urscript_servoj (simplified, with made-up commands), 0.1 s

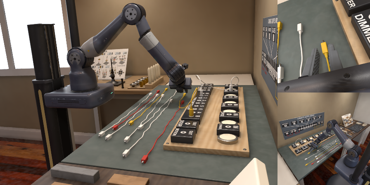R joints -2 63 78 67 61 46, 559 200 856, 1 81 -59, 100 -1 -1, 21. Torso joints 525. Base. Camera 815 -1194 1187, -34 91 -22, 94 33 -7
servoj([-0.0394, 1.1036, 1.3662, 1.1758, 1.0631, 0.7977])
rq_move(207)
set_torso([0.525])
set_base([0.000, 0.000, 0.0000])

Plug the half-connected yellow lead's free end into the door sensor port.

servoj([-0.0700, 1.1424, 1.3408, 1.1962, 1.0456, 0.7905])
set_base([0.000, 0.000, -0.0001])
